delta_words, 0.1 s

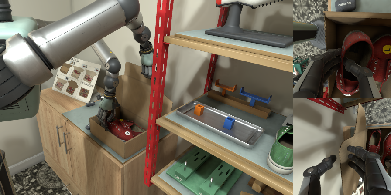R 65 364 1013, 32 88 33, -60 47 -65, 28, tips 0 -24 144, 23 21 147, 0 22 146, -23 22 146. L -178 635 957, -10 99 -10, 70 14 70, 0, tips 0 7 144, 23 -8 146, 0 -10 145, -23 -12 145. Base. Camera 755, 3 44 90, 100 -6 0

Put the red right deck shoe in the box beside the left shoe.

R right 0 open 1t500500500i500499500m500500500r500500500 L right 2 down 27 away 2 tipnear 4 tipleft 2t500475484i500512495m500517492r500516492 B500500500
